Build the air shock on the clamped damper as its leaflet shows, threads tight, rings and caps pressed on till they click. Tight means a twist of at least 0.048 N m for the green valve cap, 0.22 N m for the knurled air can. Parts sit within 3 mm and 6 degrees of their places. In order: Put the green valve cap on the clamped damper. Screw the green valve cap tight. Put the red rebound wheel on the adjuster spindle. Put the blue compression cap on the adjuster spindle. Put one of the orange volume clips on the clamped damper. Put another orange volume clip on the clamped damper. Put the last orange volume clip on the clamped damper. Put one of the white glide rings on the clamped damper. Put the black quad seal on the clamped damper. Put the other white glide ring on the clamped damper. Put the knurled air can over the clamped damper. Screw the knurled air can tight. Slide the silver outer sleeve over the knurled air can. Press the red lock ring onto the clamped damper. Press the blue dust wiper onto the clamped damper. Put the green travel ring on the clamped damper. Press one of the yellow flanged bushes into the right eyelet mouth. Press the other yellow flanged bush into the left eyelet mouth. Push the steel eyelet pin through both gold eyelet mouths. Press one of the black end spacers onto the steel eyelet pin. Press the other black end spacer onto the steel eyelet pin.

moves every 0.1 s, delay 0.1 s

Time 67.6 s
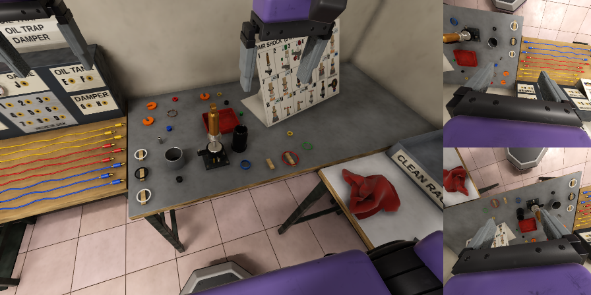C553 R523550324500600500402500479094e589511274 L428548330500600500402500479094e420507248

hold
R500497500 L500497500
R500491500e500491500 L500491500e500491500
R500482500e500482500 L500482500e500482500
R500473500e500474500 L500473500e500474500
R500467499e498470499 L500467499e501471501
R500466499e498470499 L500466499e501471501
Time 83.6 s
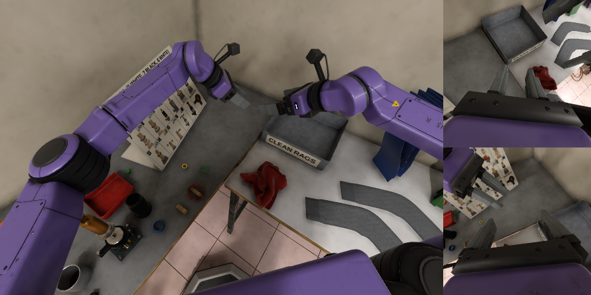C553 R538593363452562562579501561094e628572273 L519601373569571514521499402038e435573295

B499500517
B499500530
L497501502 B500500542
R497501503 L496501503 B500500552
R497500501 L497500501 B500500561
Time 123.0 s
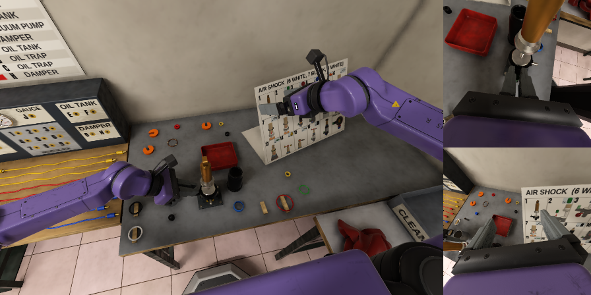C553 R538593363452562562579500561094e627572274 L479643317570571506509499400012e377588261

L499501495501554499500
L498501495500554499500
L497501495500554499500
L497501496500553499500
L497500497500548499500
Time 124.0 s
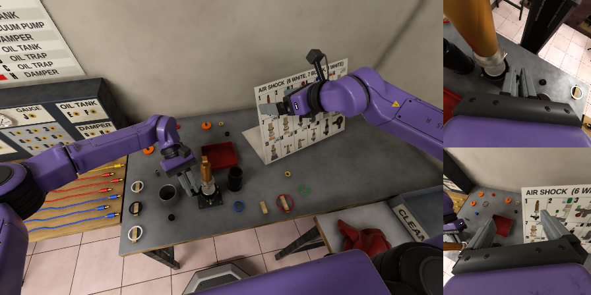C553 R538593363452562562579500561094e627572275 L478643314537570439415500447012e404581288

hold
hold
L500500500500500500514
L500500500500500500510
hold
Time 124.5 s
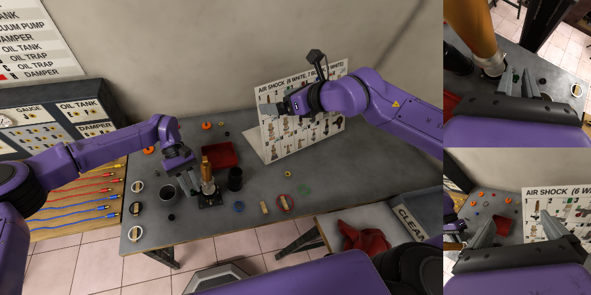C553 R538593363452562562579500561094e628572274 L478643314537570439414500448022e404581288

L500500500
L500500500500498500500
L500500500500491500500
L501500501500480500500
L502501502500464500500
L503500503500451500500
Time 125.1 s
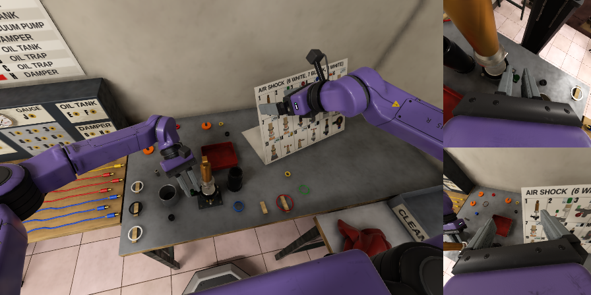C553 R538593363452562562579500561094e627572274 L479643315546571447425499434022e398583284

L502500503500442500500
L501499504500438499500
L501499505501438499500
L501498505501440499500
L501497505501445499500e475498462
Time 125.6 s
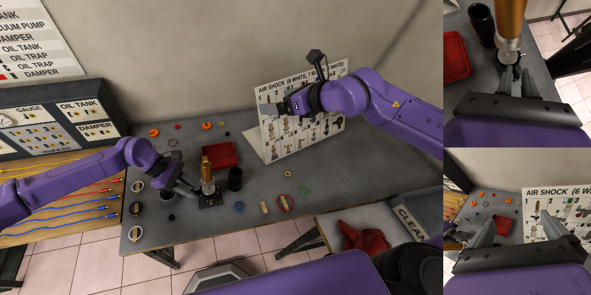C553 R538593363452562562579500561094e628572275 L479644317569572497497500400022e379587264

L501497503500449498500e483503470
L500498502500452498500
L500498502501453498500
L499498503501452499500e503523494
L498497504501455499500
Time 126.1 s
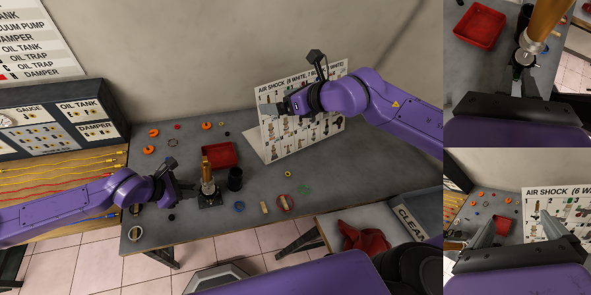C553 R538593363452562562579500561094e628572275 L479644317558572538555500416022e375591256

L498496505502460498500
L498496504502471498500
L499498502501482499478
hold
hold
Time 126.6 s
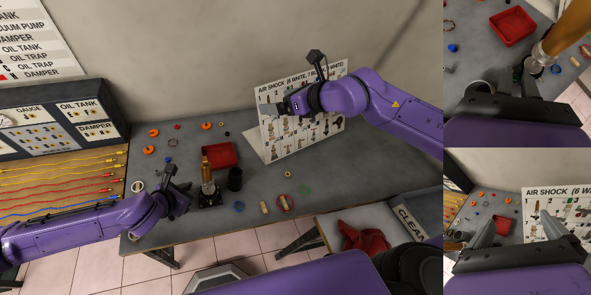C553 R538593363452562562579500561094e628572274 L478643319537570561586499448012e379597258

hold
hold
L501501499500505500500
L501501499500513500500
L502502498500525501500
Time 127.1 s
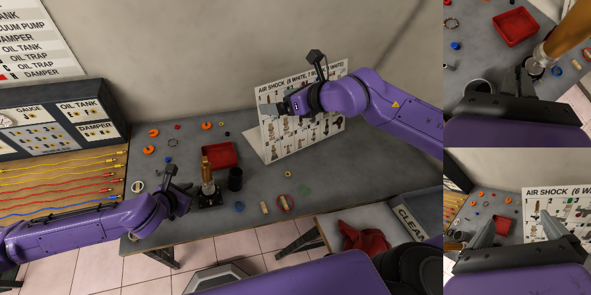C553 R538593363452562562579500561094e628572274 L478643319539570559583500445012e378597257

L503502497499536501500e488478492
L503502496499543501500
L502502496499546500500
L501502496500546500500e501482511
L501501496501546500500
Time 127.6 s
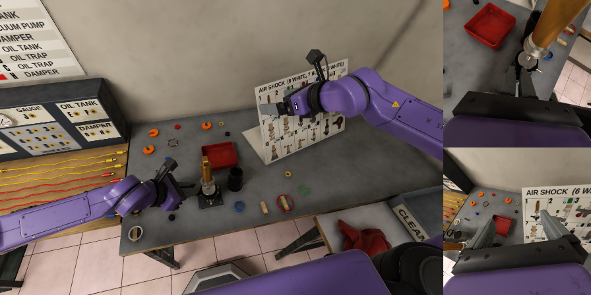C553 R538593363452562562579500561094e628572274 L479643318563571532546499411012e375587257

L500501496501547500500
L500501496501549500500
L500501495500552499500
L499501495500553499500
L498501495500553499500
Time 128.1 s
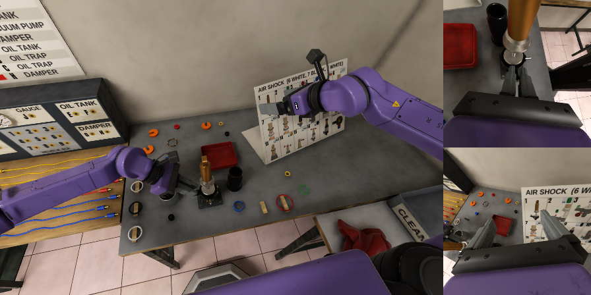C553 R538593363452562562579500561094e627572275 L479643316569571486481499402012e383586270

R499500500 L497501495501553499500
L497501496501552499500
L497500497500545499500
L497500498500534499500
L498500499500521499500
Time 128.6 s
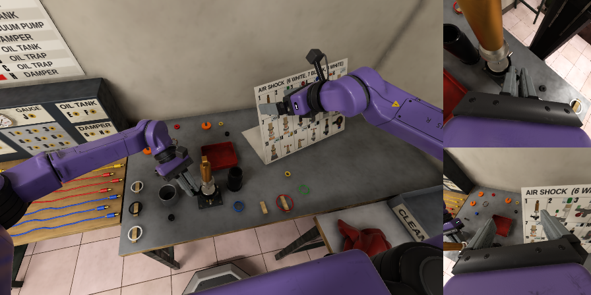C553 R538593363452562562579500561094e627572274 L478643314544570444422499437012e401581286

hold
hold
hold
hold
L500500500500500500515
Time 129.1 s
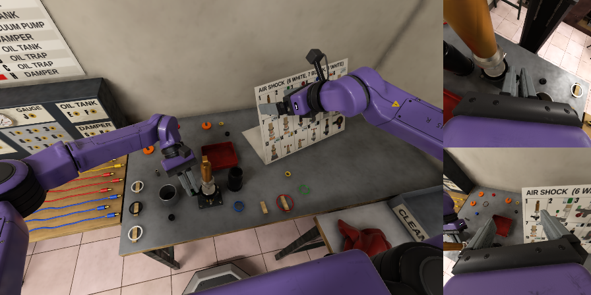C553 R538593363452562562579500561094e627572275 L478643314537570439414500448012e404580288

L500500500500500500510
hold
L500500500
L500500500500499500500
L500500500500492500500
L501500501500481500500
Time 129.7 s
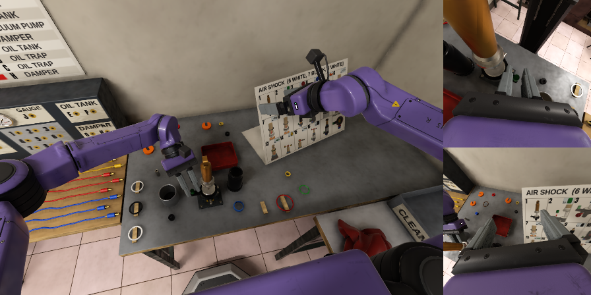C553 R538593363452562562579500561094e627572275 L478643314538570440415500447022e403581288

L502501502500465500500
L503500503500452500500
L502500504500443500500
L502499504500439500500
L501499505500438500500
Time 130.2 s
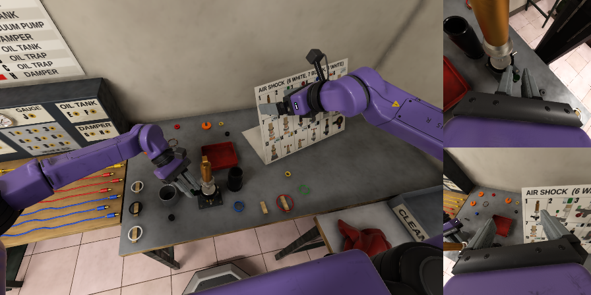C553 R538593363452562562579500561094e628572274 L479644315562571467454499411022e386586273

L501498505501440499500
R501500500 L501497505501444498500e474497461
L501497503501449498500e482500470
L500497502500453498500
L500498502501454498500e496516485
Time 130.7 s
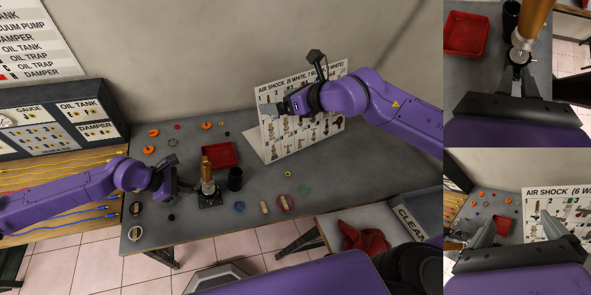C553 R538593363452562562579500561094e628572275 L479644317566572521530500405022e375586258

L499498503501453499500
L499497504501454499500
L498496505502459499500
L498496504502468498500
hold
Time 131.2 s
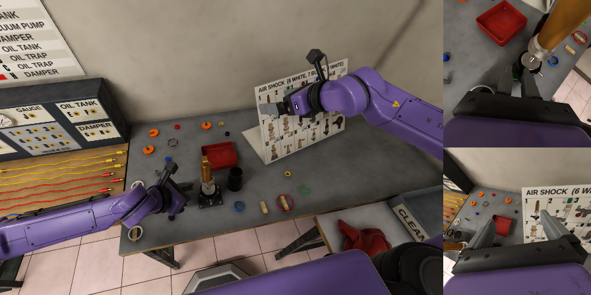C553 R538593363452562562579500561094e628572275 L478643318541571557581500442022e378594258

L499499501501490499478
hold
hold
hold
L500501499499504501500
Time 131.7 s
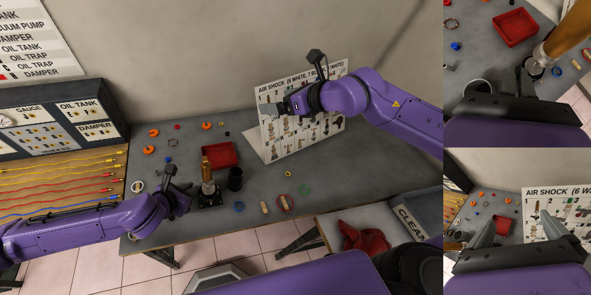C553 R538593363452562562579500561094e628572274 L478643319537570561586499449012e379596259

L501501499499511501500
L502502498499522501500
L502502497499534501500e489481490
L503502496500542501500
L502502496500545500500
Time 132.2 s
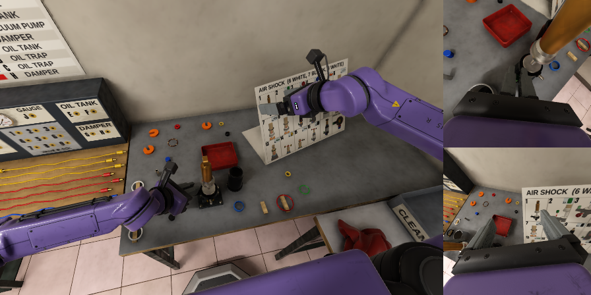C553 R538593363452562562579500561094e628572275 L479643319551571549570499428012e376590256

L501501496500544500500
L501501496500545500500e506487516
L500501496501546500500e511498520
L500501496501549500500e518504528
L500501495501551499500
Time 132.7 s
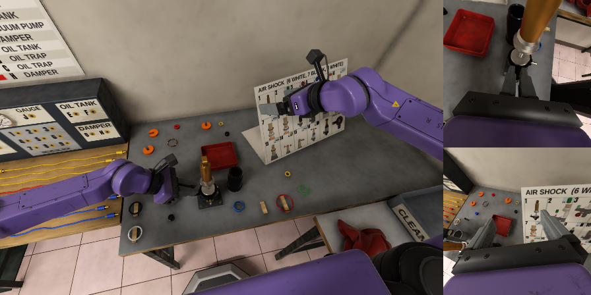C553 R538593363452562562579500561094e627572274 L479643317570571509513499401012e377585262

L499501495500552499500
L498501495500553499500
L497501496500553499500
L497501496500553499500
L497500497500547499500
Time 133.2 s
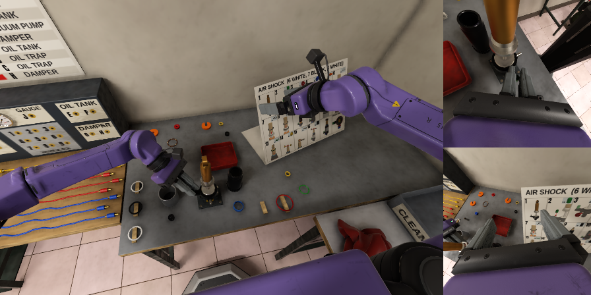C553 R538593363452562562579500561094e627572274 L479643315558571460444499417012e393583280

L497500498501538499500
L498500499501525499500
hold
hold
hold
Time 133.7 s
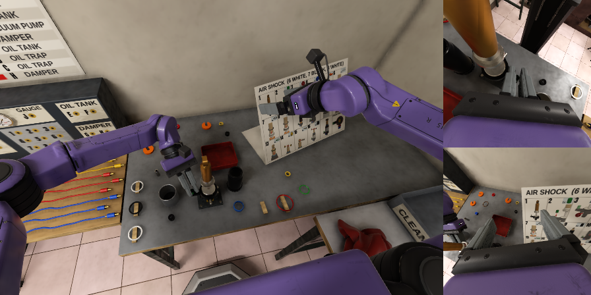C553 R538592363452562562579500561094e627572275 L478643314537570439415500448012e404580288

hold
L500500500500500500514
L500500500500500500510
L500500500
L500500500500494500500
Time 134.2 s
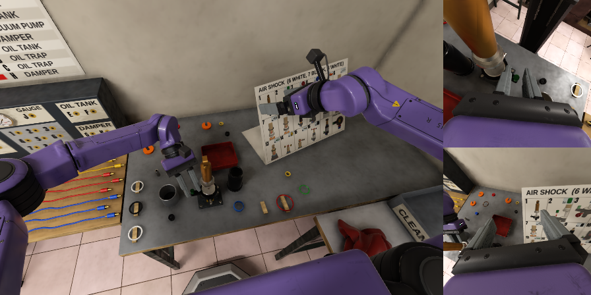C553 R538593363452562562579500561094e628572274 L478643314537570439415500448022e404580288

L501500501500485500500
L502500502500470500500
L502501503500455500500
L502500503500444500500
L501499504500438500500
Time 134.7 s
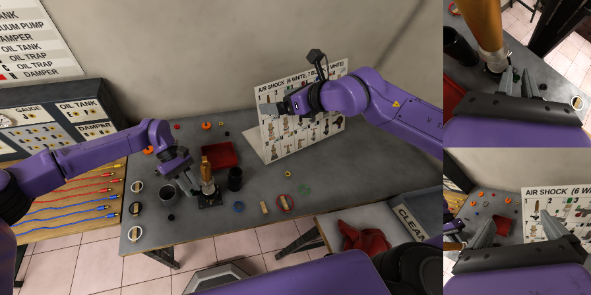C553 R538593363452562562579500561094e627572274 L479643315554571455437499423022e391584278

L501498505500438499500
L501498505501440499500
L501498505501444499500
L501498504501448498500e481499469
L500497503500452498500e488507476
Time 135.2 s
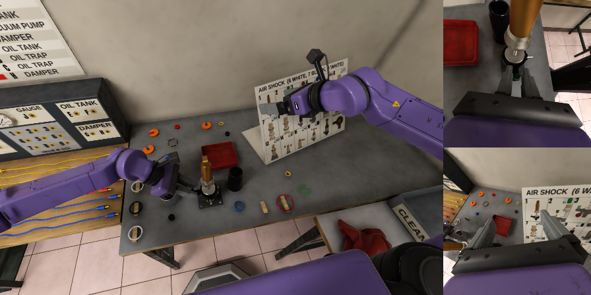C553 R538593363452562562579500561094e628572275 L479644318568572514521500402022e377584261

L500498502500453498500
L499498503501453499500
L499498503501452499500
L498498505502447499500
L496497505502443499500
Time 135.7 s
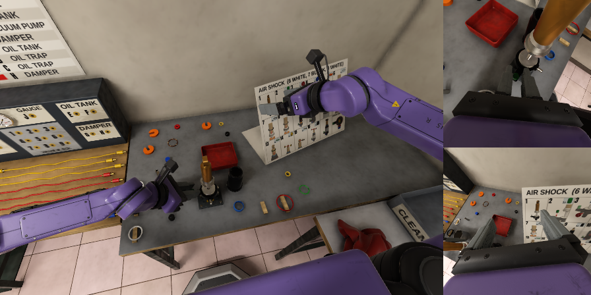C553 R538593363452562562579500561094e628572275 L479644318549572549571500429022e377592258

L496496505502447499500
L497496503502456499500
L498498501501472500500
L498500500501485500478
hold
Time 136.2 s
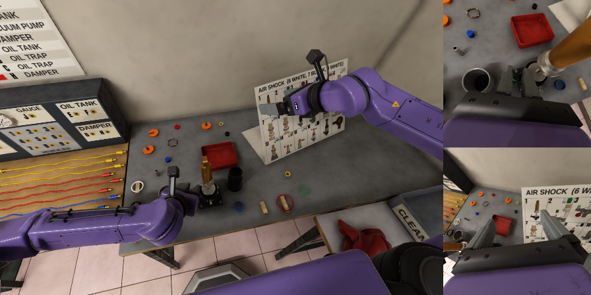C553 R538593363452562562579500561094e627572274 L477643319514570570598499481020e387598269

hold
L500501499
hold
L501501499499506501500
L501501499499513501500
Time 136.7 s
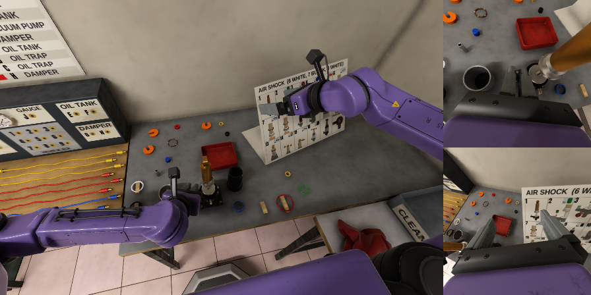C553 R538593363452562562579500561094e628572274 L477643319512570570599500483012e388598270

L502501498499525500500
L503502498500535501500
L503502497500543501500e471483465
L503502496500546501500
L503502496500546501500
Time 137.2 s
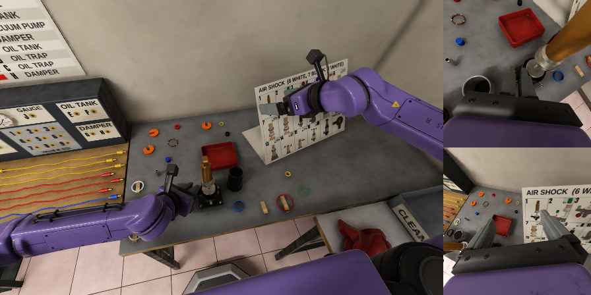C553 R538593363452562562579500561094e628572275 L479643319542571557580500440012e378593259

L502501495500545500500
L501501495500544500500e496472504
L501500496500544500500e502480511
L501500497501544500500
L501500497501545500500
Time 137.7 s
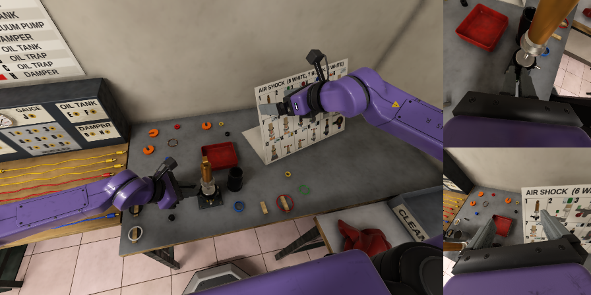C553 R538593363452562562579500561094e628572274 L479643317566571525536499407012e376583259

L501499497501540499500
L501499497501533499500
L501499498501522499500
hold
L501499499501506500500
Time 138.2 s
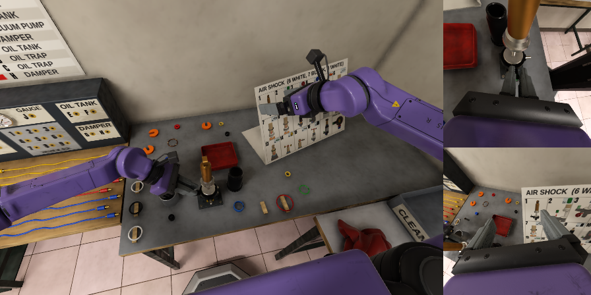C553 R538593363452562562579500561094e628572274 L479643316570571492490499401012e380584266

hold
hold
hold
L500499500500502500500
L500499499500505500500
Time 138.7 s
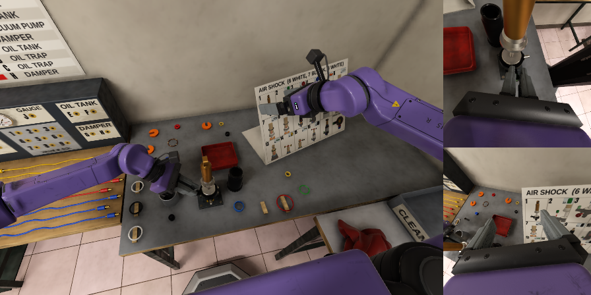C553 R538593363452562562579500561094e628572274 L479643316570571491487500401012e381584267

L500499499500508499500
L500499499500511499500
L500499499500513500500
L500499499500514500500
L500499499500515500500
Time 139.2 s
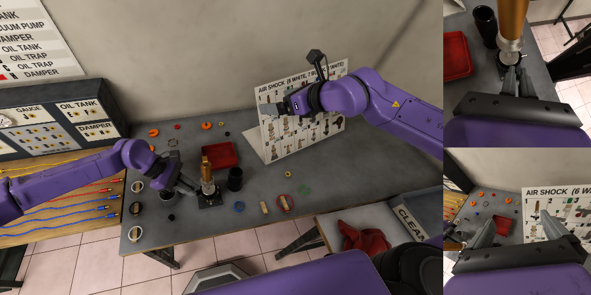C553 R538593363452562562579500561094e628572274 L479643316568571480472500404012e383584270

L500499499500514500500
L500499499500512500500
L500499499500509500500
hold
hold
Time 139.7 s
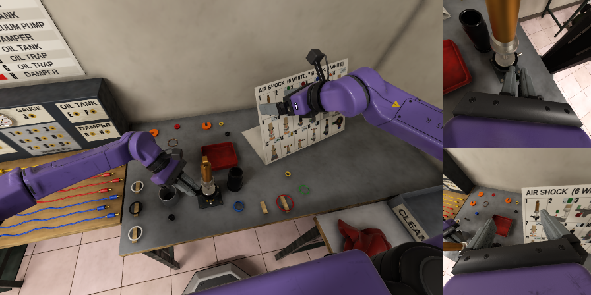C553 R538593363452562562579500561094e628572274 L479643315564571469457499409012e387583274

hold
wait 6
L500499500500501500515
L500499500500501500510
hold
hold
